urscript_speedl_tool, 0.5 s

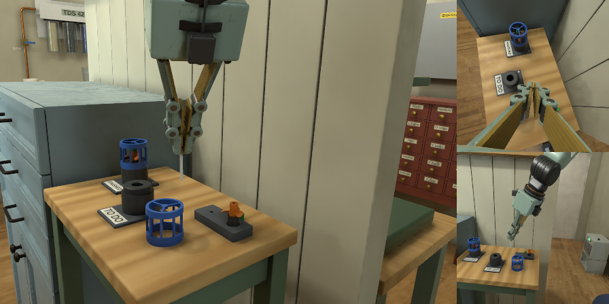R -74 129 569, -13 89 43, 95 -1 31, 3. Camera 276, 1 25 97, 100 -4 0

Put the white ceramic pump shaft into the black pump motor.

speedl(in_tool([0.053, -0.123, 0.039, 0.03, -0.01, -0.03]), a=5)
rq_move(255)
